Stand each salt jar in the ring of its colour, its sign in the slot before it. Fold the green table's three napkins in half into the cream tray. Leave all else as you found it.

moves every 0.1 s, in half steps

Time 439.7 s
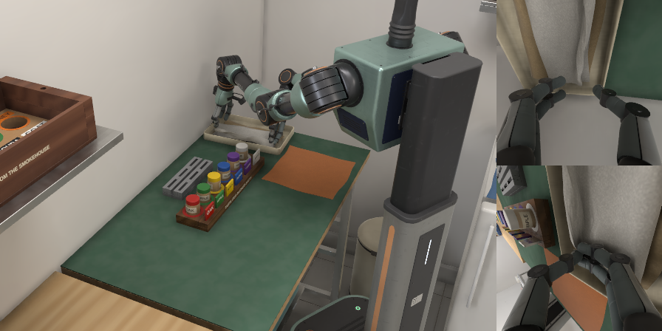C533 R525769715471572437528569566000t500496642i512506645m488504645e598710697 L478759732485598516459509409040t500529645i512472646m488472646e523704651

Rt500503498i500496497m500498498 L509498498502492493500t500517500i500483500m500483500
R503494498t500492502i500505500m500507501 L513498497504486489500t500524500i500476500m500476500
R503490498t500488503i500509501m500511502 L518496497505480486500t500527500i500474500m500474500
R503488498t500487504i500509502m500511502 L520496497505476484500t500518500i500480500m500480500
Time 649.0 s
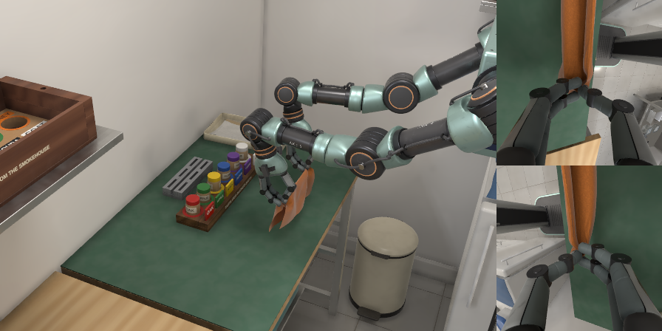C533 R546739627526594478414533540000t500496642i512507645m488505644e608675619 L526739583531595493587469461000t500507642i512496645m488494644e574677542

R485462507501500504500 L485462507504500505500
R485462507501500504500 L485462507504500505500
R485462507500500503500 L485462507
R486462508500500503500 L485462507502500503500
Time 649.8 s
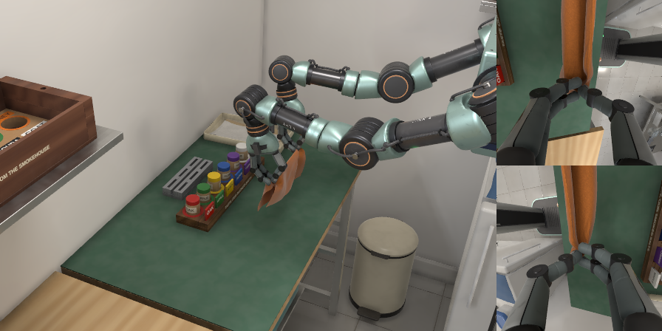C533 R539725630521596479413528541000t500496642i512507645m488505644e604668621 L519725586526597496588475460000t500507642i512496645m488494644e570672544

R486460505505498504500 L486460505
R489462506505498504500 L486460505497500502500
R489462506 L488462504497502502500
R490462503504500502500 L489462506497502502500
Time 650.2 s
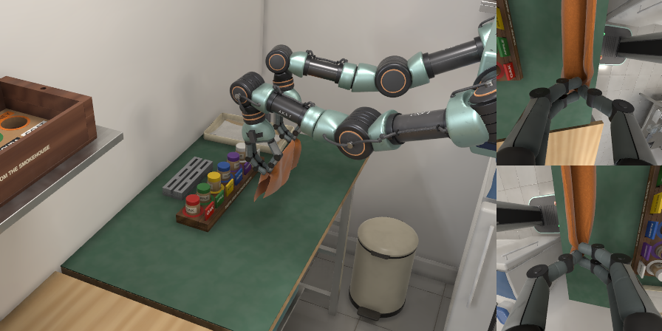C533 R535717632520597483412525541000t500496642i512507645m488505644e602664622 L515717588524597494588476460000t500507642i512496645m488494644e567666546

R492466503 L491466504
R496474501504498502500 L495474504498500501500
R498482501 L498484501
L502492499
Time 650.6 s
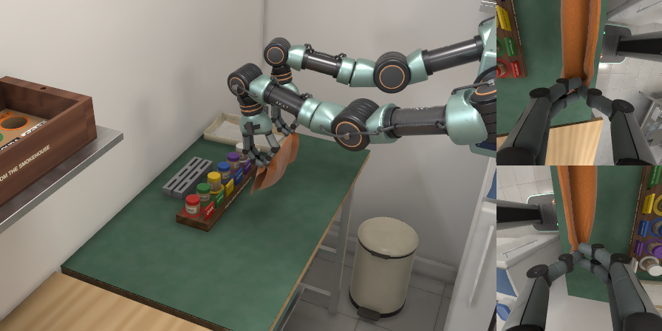C533 R533712632519597485412523541000t500496642i512507645m488505644e600661622 L513713589523597493588476460000t500507642i512496645m488494644e565661547

hold
hold
hold
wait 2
R504500499 L505498496
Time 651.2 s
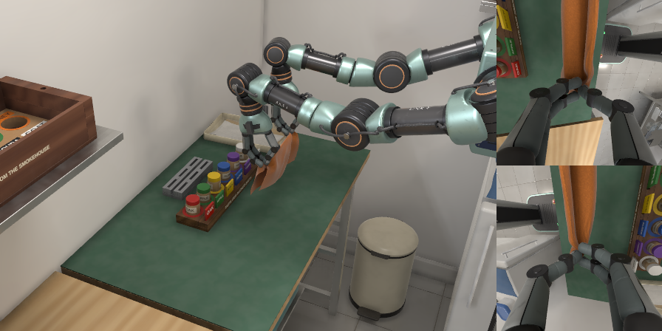C533 R533712632519597485412523541000t500496642i512507645m488505644e600661622 L513713589523597493588476460000t500507642i512496645m488494644e565661547

hold
hold
L504498499
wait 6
B501500499
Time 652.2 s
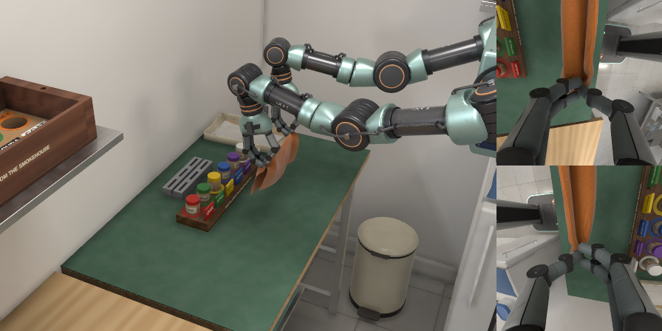C533 R533713632519597485412523541000t500496642i512507645m488505644e600661622 L514713589523597493588476460000t500507642i512496645m488494644e565661547

B505500496
B513499489
B522498482
B530498475
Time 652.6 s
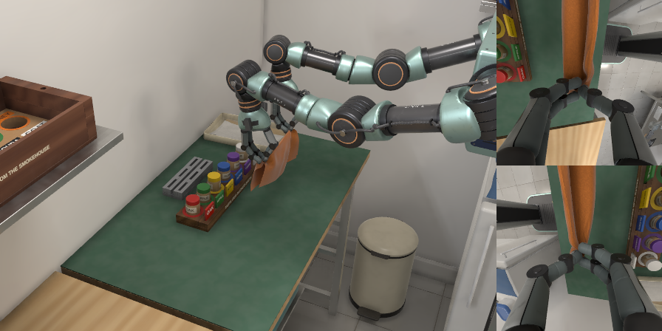C533 R532712637518597485413523543000t500496642i512507645m488505644e598660626 L512712595523597493587477457000t500507642i512496645m488494644e561661552

B537497469
B544496463
B549496459
B554495455
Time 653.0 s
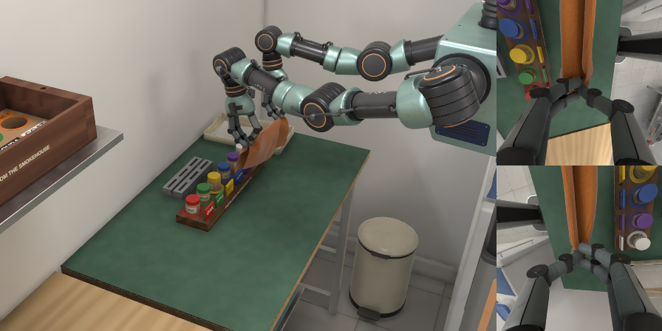C533 R527713656517597483417523550000t500496642i512507645m488505644e591660641 L503713615522597491583476450000t500507642i512496645m488494644e547661570

B557495452
B558494451
B558494451
B557494452
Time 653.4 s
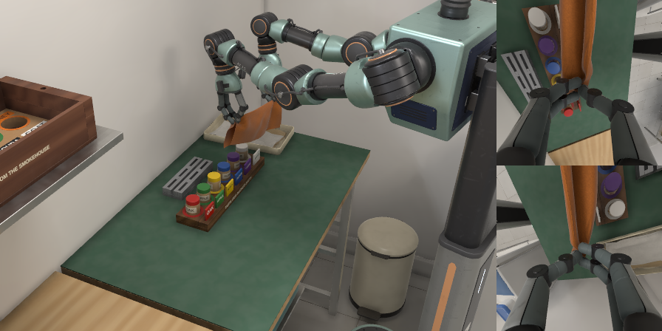C533 R523713690514597481426523563000t500496642i512507645m488505644e585660662 L492713653521597487575476438000t500507642i512496645m488494644e532661599

B555495453
R508496497 B551495456
B547496460
B542496464
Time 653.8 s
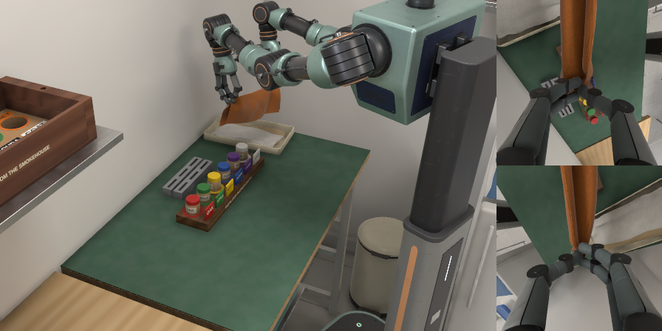C533 R524713718512597479434523571000t500496642i512507645m488505644e582661682 L489713685519597484566476429000t500507642i512496645m488494644e521661626

B536497470
B527498477
B519499484
B511499490
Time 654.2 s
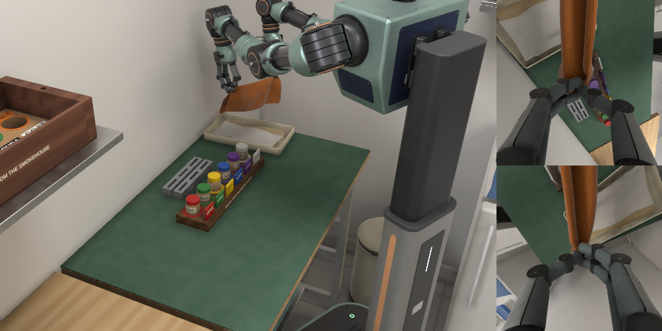C533 R526713734510597478439524576000t500496642i512507645m488505644e581661693 L489713704518597483561476425000t500507642i512496645m488494644e517662642

hold
hold
hold
hold
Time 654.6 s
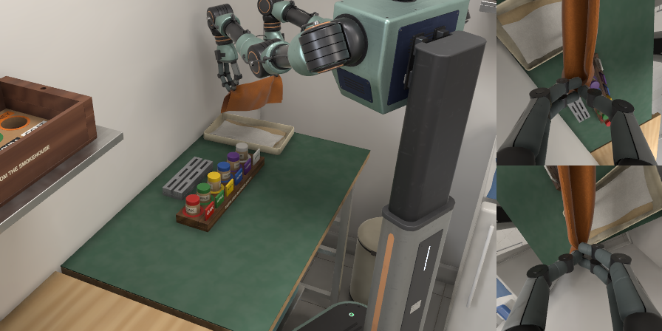C533 R527712734510597478440523576000t500496642i512507645m488505644e581661695 L490713705517597483561476424000t500507642i512496645m488494644e516662644

L499500498
hold
hold
hold
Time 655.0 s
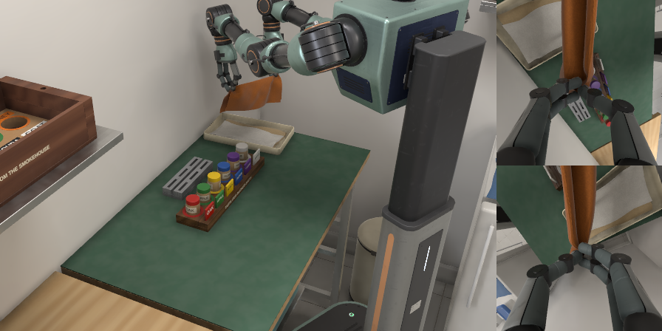C533 R526713735510597478440523576000t500496642i512507645m488505644e581661695 L489713705517597483561476424000t500507642i512496645m488494644e516661644

hold
hold
hold
hold
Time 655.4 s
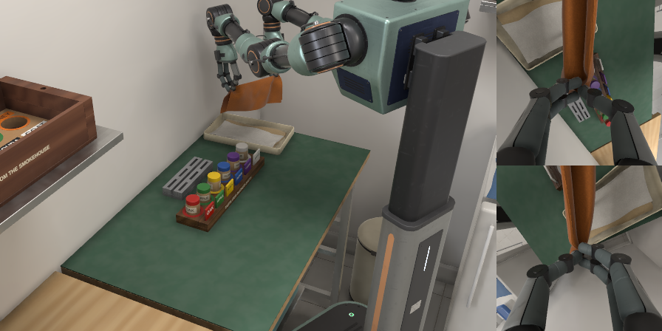C533 R526713735510597478440523576000t500496642i512507645m488505644e581661695 L489713705517597483561476424000t500507642i512496645m488494644e516661644

hold
hold
hold
hold
R506498498500502500500 L500498500503502500500
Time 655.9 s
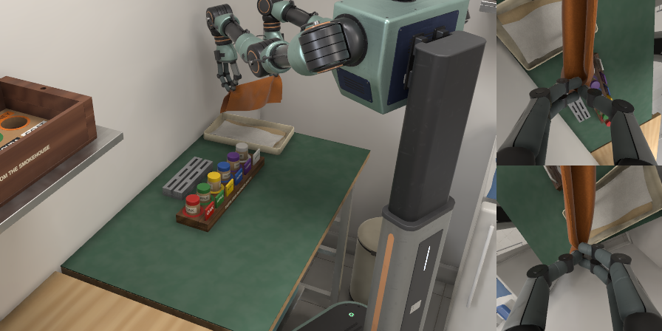C533 R526713735510597478440523576000t500496642i512507645m488505644e581661695 L489713705517597483561476424000t500507642i512496645m488494644e516661644

R506498498500506497500 L499498506504506502500
R508498501502510496500 L497496512507510502500
R510496500501512494500 L496498518510514503500
R513498500501516494500 L495498524514518505500
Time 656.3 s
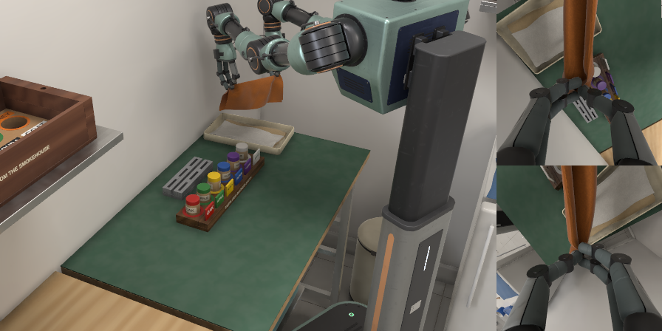C533 R527713735511597478445524580000t500496642i512507645m488505644e581661695 L488713708515598486556480419000t500507642i512496645m488494644e516659645

R513498500501518492500 L495498526516520505500
R513500500501520492500 L495496529518522504500
R511498501501520492500 L496498528518522504500
R511498501501520494500 L498498530518520504500
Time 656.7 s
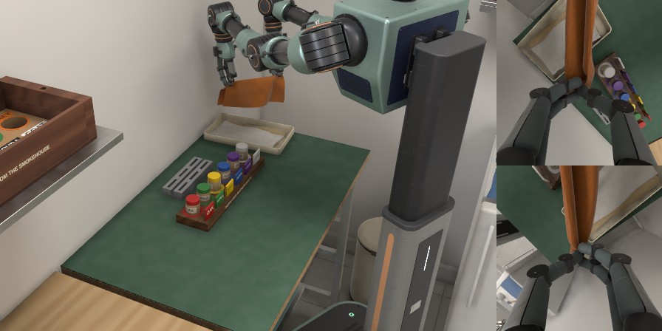C533 R529713736513596477458527587000t500496642i512507645m488504644e582659696 L487713715511599496543492410000t500507642i512496645m488494644e516658645

R511498501499520496500 L498500530517520502500
R513498500499520496500m500488494 L496498531517520502500
R510498500498520494500 L496496528518520504500
R509498498498518494500 L498498527518520504500
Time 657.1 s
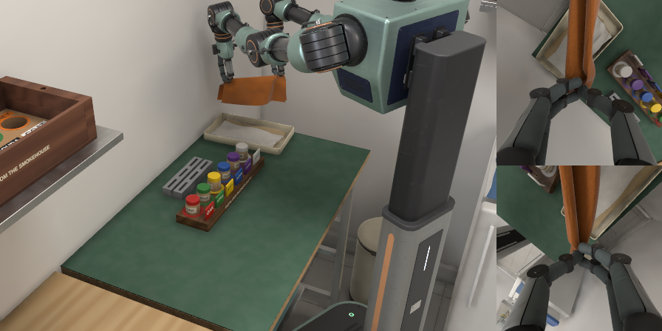C533 R531713737514595473474529592000t500496642i512507645m488504644e582659698 L485713723509599508528505404000t500507642i512496645m488494644e515655646

R509498498499518496500 L498498527519520505500
R509498498500520497500 L499498528519520505500
R509498498500520497500 L502498526519520505500
R509498498498518497500 L502496526519518505500
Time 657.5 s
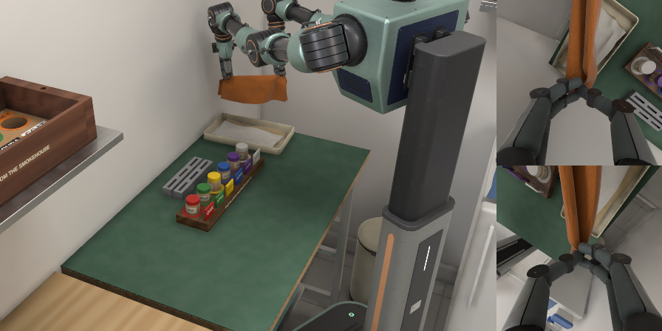C533 R532713737512595471487530594000t500496642i512507645m488504644e583659699 L485713730508598519514518403000t500507642i512496645m488494644e515655646

R508500497498518497500 L501500524519518505500
R506498498502518496500 L501500527519518505500
R505498496504518495500 L502500526520518507500
R503498498505518494500 L502498526520516507500
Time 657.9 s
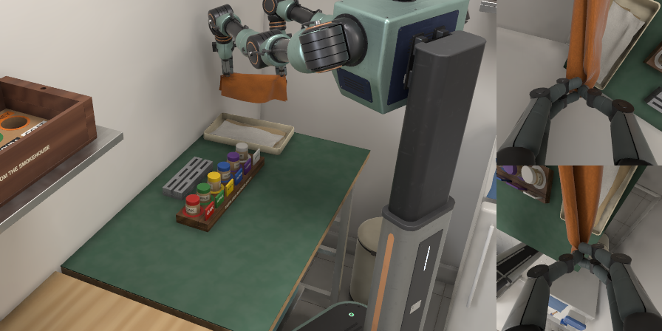C533 R532714738512595470499530595000t500496642i512507645m488504644e584659699 L485714736507595530502530405000t500507642i512496645m488494644e516656646

R503498498505518494500 L504498525520516507500
R503498498505518494500 L502496526520518507500
R505498496505518494500 L505500526520518507500
R504498495510518493500 L505498526523514507500
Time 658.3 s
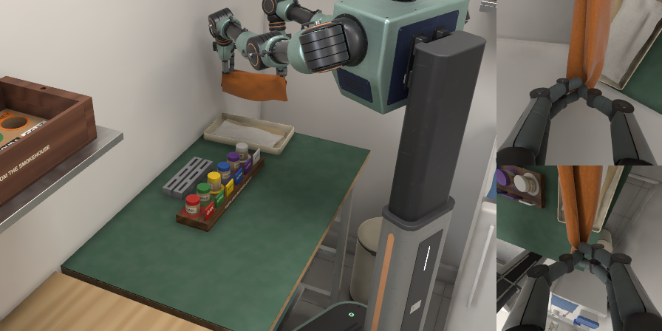C533 R532714738513595473514526596000t500496642i512507645m488504644e584659699 L485714743508590544488544411000t500507642i512496645m488494644e516657646

R501498494511518491500 L507498525523512507500
R499498496514518492500 L507500522523512507500
R499496496514518492500 L505498524523514507500
R499498496514516492500 L505500519522512506500
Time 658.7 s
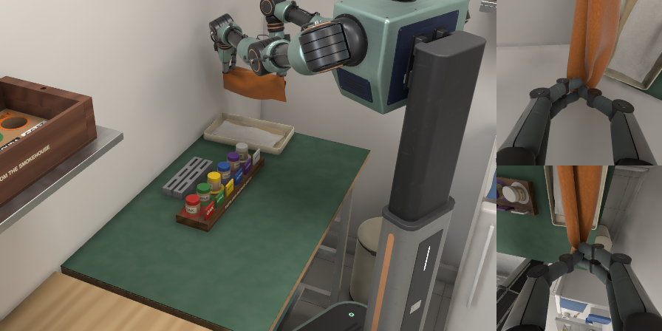C533 R532714738515597480528516595000t500496642i512507645m488504644e583661696 L486714750508582557478557421000t500507642i512496645m488494644e517660644

R500498497511512491500 L505500516518510504500
R500498497508510494500 L506500511512506503500
R500498497506506498500 L503496508510504503500
hold
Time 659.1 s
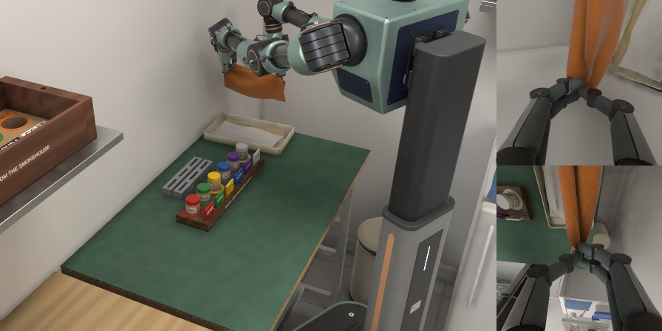C533 R531714738518597484534510594000t500496642i512507645m488504644e581661695 L486714753509577563474563427000t500507642i512496645m488494644e516661644

R505498496502502499500
hold
R505496496500500500500
hold
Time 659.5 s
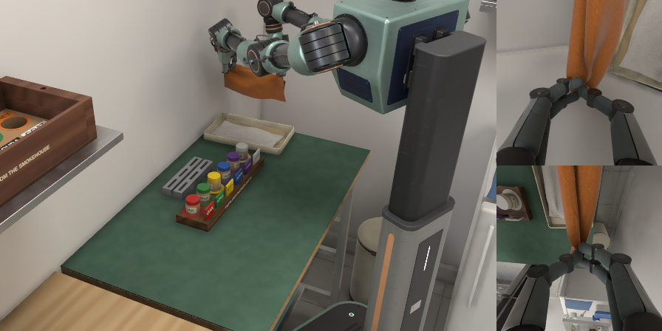C533 R531714738518597484534509594000t500496642i512507645m488504644e581661695 L486714753510576564473564428000t500507642i512496645m488494644e516661644

R503498498
hold
hold
hold
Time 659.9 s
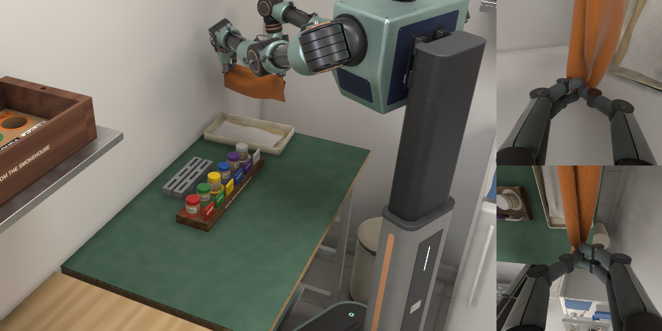C533 R531714738518597484534509594000t500496642i512507645m488504644e581661695 L486714753510576564474564428000t500507642i512496645m488494644e516661644

hold
L505496494
L505494494
hold
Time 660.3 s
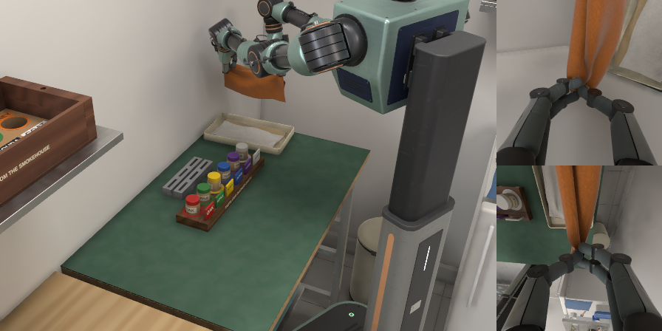C533 R531714738518597484534509594000t500496642i512507645m488504644e581661695 L487714753509576564474564428000t500507642i512496645m488494644e517662644

hold
hold
L504498495
R504506495e498500504 L504504495e495498504
R504518495e498514504 L504518495e495512504
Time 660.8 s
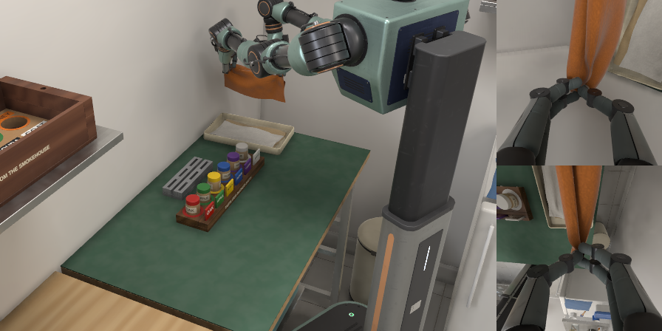C533 R531714738518597484534509594000t500496642i512507645m488504644e581662695 L487714753509576564473564428000t500507642i512496645m488494644e517662644

R502534496e498528504 L504534495e495526504
R502546499e499534506 L502546496e494532502
R503554498e499536506 L502552496e492532503
R503548498e499536506 L501546494e494532502
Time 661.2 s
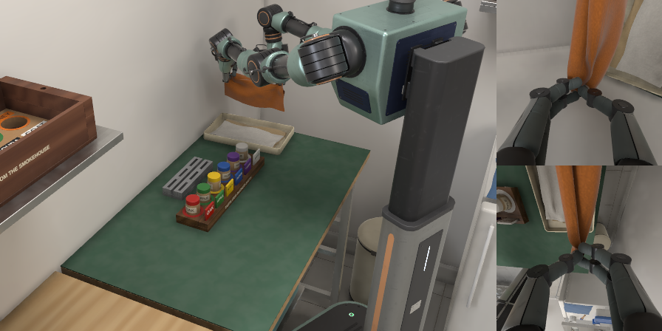C533 R531724738518597484534509594000t500496642i512507645m488504644e581670695 L487724753510577564473564428000t500507642i512496645m488494644e516670644

R503540498e498534504 L502540496e494534502
R505540496e498536504 L504540495e497536502
R505540496e498536504 L504538495e497536502
R503540498e498536504 L504538495e497536502
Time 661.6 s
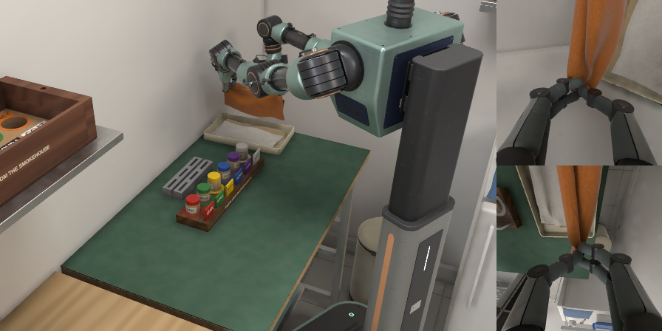C533 R531733738518597484534509594000t500496642i512507645m488504644e582679695 L487733753509576564473564428000t500507642i512496645m488494644e516679644

R503542498e498536504 L504542495e497536502
R502542496e498538504 L504542495e497536502
R502534496e498534504 L504534495e497538502
R502522496e498530504 L504522495e498536501
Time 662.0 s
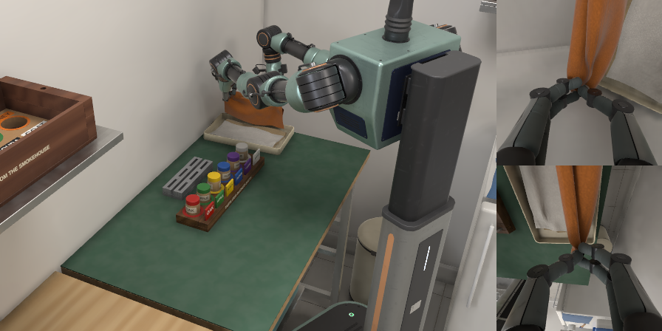C533 R531742738518597484534509594000t500496642i512507645m488504644e581688695 L487742753510576564474564428000t500507642i512496645m488494644e516688644

hold
hold
hold
hold
